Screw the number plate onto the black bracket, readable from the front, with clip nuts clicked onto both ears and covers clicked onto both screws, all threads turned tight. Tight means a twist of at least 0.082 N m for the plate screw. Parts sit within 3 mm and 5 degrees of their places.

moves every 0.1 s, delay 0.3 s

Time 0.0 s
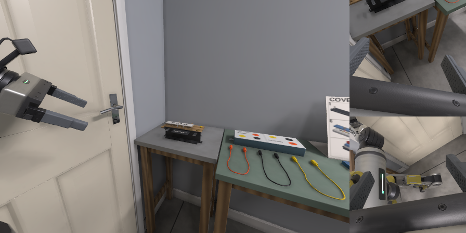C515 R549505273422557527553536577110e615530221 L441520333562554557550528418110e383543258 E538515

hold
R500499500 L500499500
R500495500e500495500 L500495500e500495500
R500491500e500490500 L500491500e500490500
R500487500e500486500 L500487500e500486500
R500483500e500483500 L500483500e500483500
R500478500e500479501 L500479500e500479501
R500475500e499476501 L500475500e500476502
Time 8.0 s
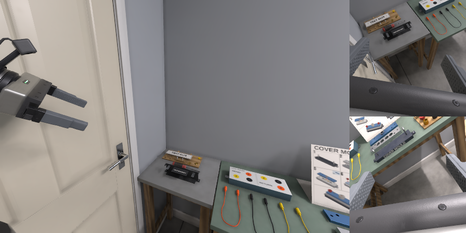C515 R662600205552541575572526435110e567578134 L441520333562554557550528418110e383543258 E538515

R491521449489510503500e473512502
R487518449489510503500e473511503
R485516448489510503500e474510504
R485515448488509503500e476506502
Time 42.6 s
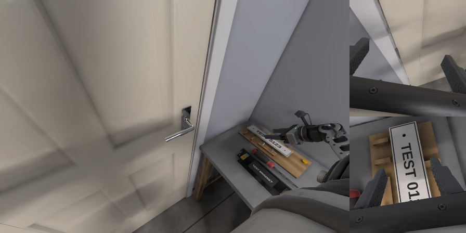C541 R622627363464571561586499552066e609575267 L379511224476554581596528509110e421534138 E474541

R500508500
hold
R500501500499500500500
R500500500499500500460
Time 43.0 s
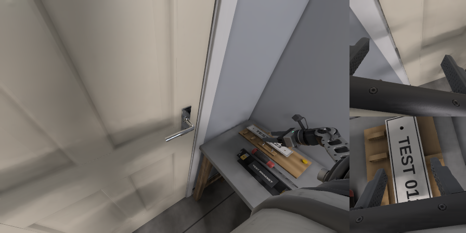C541 R622633363464571561586500552066e607576269 L379511224476554581596528509110e421534138 E474541

R500499500500500500460
R500500500500500500460
R500500500500500500490
R500500500500500500490
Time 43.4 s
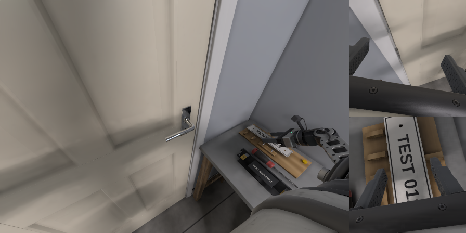C541 R622634363464571560586500552055e607576269 L379511224476554581596528509110e421534138 E474541

R500500500500500500490
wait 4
R499491498
R496482495
R486481483
R476483471
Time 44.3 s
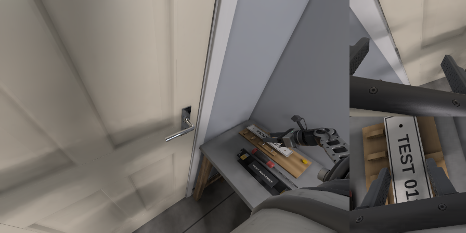C541 R621632363464571560586500552055e607576268 L379511224476554581596528509110e421534138 E474541

R470483464
R467483461
R466485460500500501500
R466488460e486500453
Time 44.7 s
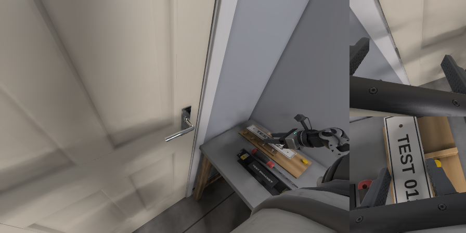C541 R613625352465571560586500551055e609574251 L379511224476554581596528509110e421534138 E474541

R465492460e476509456
R465495459e466515458
R465498459500500500500e460516459
R465502460e454515462
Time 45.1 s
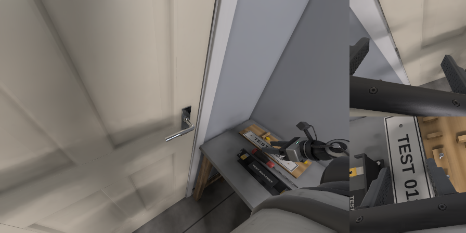C541 R598619334465571560586500551055e604574230 L379511224476554581596528509110e421534138 E474541

R466504462e454509465
R469504465e452507470
R476504472e461503477
R483503481
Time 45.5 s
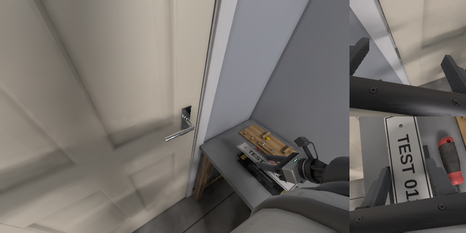C541 R584619316465571561587500550055e585580213 L379511224476554581596528509110e421534139 E474541

R491502490
hold
hold
hold
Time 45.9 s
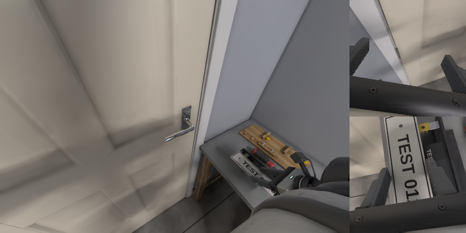C541 R576621307465571561586500550055e573580205 L379511224476554581596528509110e421534138 E474541

R505504503
R510508506
R511508507
R510506507
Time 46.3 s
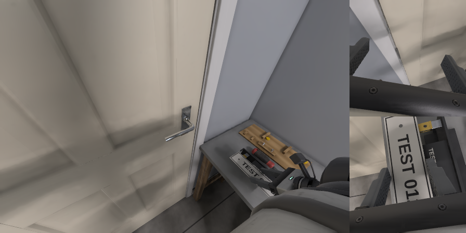C541 R577621307465571560586500551055e573580206 L379511224476554581596528509110e421534139 E474541

R509504505
R507503503500500500510
R503502502500500500505
hold
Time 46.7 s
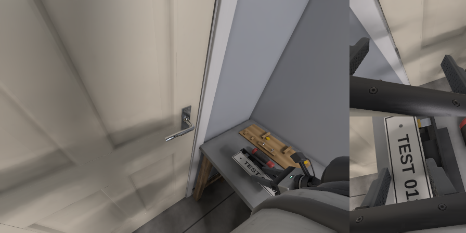C541 R581624310464571560586500551055e577581209 L379511224476554581596528509110e421534138 E474541

R500501500500500500500 L500500501
hold
R500501500501500498500
R500501500503500495500
R500500500505500492500
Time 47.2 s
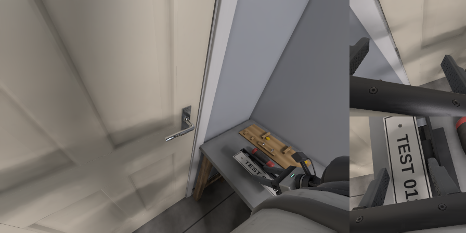C541 R582625311465571561586500551060e577582209 L379511224476554581596528509110e421534139 E474541

R499499500506500490500
R499499499505500490500
R500499500504500492500
R503499502503500495500
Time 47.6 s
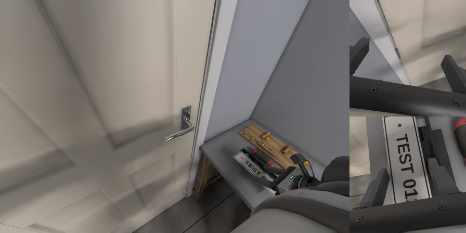C541 R582625311471571565586489550060e572582207 L379511224476554581596528509110e421534138 E474541

R507500504
R509500506
R509500506
R506500503
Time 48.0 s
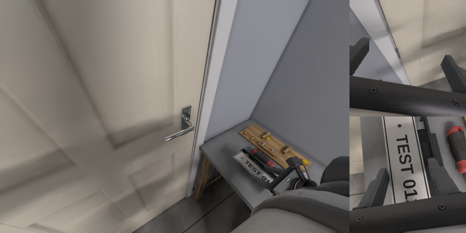C541 R583624311478569569584478549060e570582206 L379511224476554581596528509110e421534139 E474541

hold
hold
R498500498
R495498497
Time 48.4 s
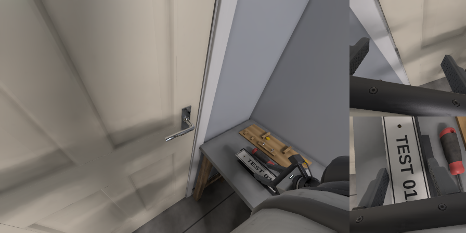C541 R585624313478569568584478550060e573582208 L379511224476554581596528509110e421534139 E474541

R494491497
R498484500499498500500
R507486507495490498500
R514491515490481496460
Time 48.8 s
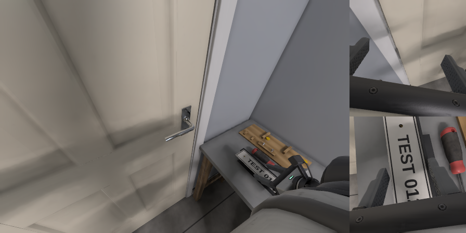C541 R584624312478569569584478549060e571581206 L379511224476554581596528509110e421534138 E474541

R520498520487475494460
R522502522485471492476e564485556
R524504522486469489500e554482561
R525505523488469487500
